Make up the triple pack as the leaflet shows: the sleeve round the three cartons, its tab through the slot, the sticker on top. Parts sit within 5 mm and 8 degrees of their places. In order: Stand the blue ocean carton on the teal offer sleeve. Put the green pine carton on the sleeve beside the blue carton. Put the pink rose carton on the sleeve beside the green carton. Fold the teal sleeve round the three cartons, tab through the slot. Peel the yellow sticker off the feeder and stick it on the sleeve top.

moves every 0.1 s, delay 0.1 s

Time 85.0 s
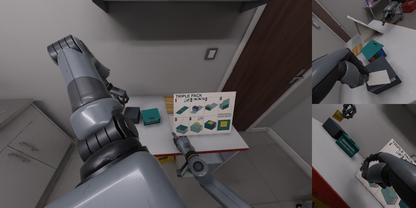C542 R532650327498584554471448580000t536577595i529610620m506540565r487537559e587592213 L440624392510600501401510494000t516460623i524450625m506444623r487459558e435523334 E557543

hold
hold
L500499499
L500499501500499500500
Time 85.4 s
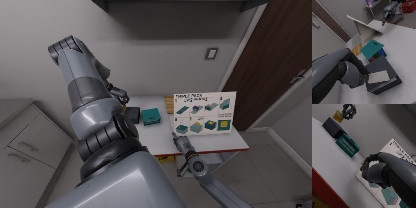C542 R532650327498584553471448581000t536577595i529610620m506540565r487537559e587592213 L440625392510599500401510494000t516460623i524450625m506444623r487458557e435523334 E557543

L500500502500496500500
L500499503500491499500
L501498504500486499500t504487496m500505498r500499499
L501497505499482500500
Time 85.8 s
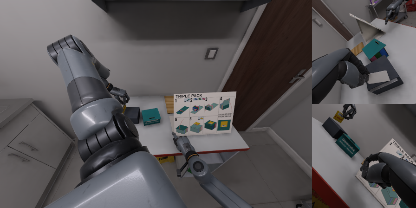C542 R532650327498585553471448581000t536577595i529610620m506540565r487537559e587592213 L440624393511599501401511487000t516460623i524450625m506444623r487458557e435522333 E557543

L501497505499481500500
L501497506499481500500
L502497507499481499500
L502497507500481499500e496491491
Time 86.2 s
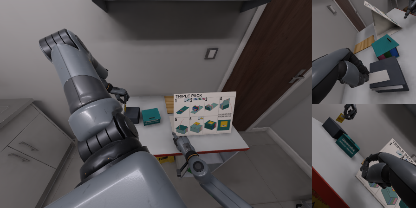C542 R532650327498584553471448581000t536577595i529610620m506540565r487537559e587592213 L441623395510599502409510461000t517459623i524449625m506444623r486457556e434518331 E557543

L501497506500481500500
L501497506499480500500
L501497506499480500500
R501500500 L502497506499481500500
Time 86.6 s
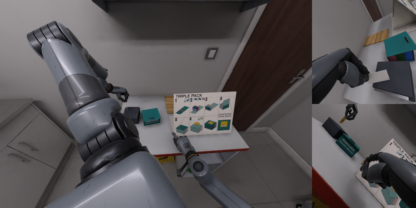C542 R532650327498584553471448581000t536577595i529610620m506540565r487537559e587592213 L441622398510599504424511436000t517459623i524449625m506444623r486457556e433514328 E557543

L502497507500481499500
L502497507500481499500
L501496506499481500500
L502497506499481500500
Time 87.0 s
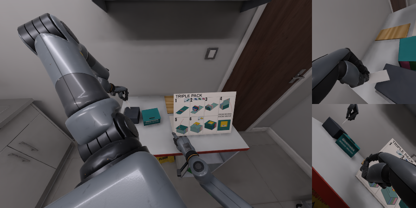C542 R532650327498584553471448581000t536577595i529610620m506540565r487537559e587592213 L442621401510599506446511416000t517459623i524449625m506444623r486457556e434510325 E557543

L505498506500481500500
L512499507500481500500
L521501507501481500500m500505497
L530503507502481500500
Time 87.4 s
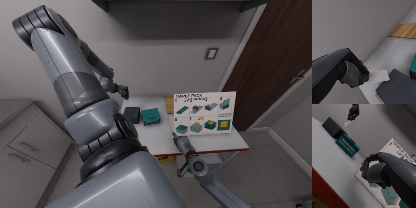C542 R532650327498584553471448581000t536577595i529610620m506540565r487537559e587592213 L444620404508599508472510404000t517459623i524449625m506444623r486457556e436507324 E557543

L535504505502482500500
L532503500501482500500e495507502
L525501493501481500500
L519499488501481500500
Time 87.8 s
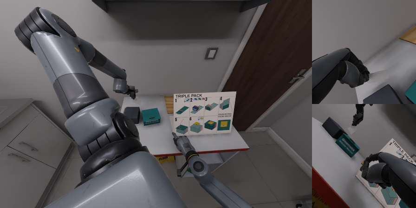C542 R532650327498584553471448581000t536577595i529610620m506540565r487537559e587592213 L458622406506599511500511401000t517459623i524449625m506445622r486457556e434509324 E557543

L516498484501482500500
L517500481501482500500
L523503480501481501500
L528505480501481501500
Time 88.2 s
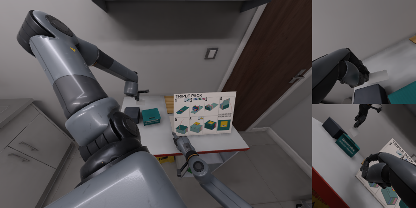C542 R532650327498584553471448581000t536577595i529610620m506540565r487537559e587592213 L465621399503599514528513405000t517459623i524449625m506445622r486457556e433511325 E557543

L531505480501482501500
L528504482501485502500
L520503487501490502500
L511502492501494501500
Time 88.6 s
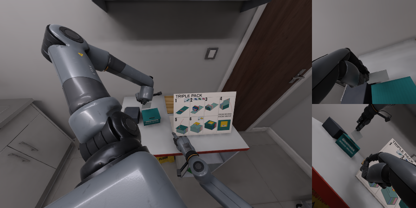C542 R532650327498585553471448581000t536577595i529610620m506540565r487537559e587592213 L477623391498599516551515415000t517459623i524449625m506445622r486457556e435518332 E557543

hold
L501500499t504488496m500505497
R499500500 L499500500
R500500500 L500500500
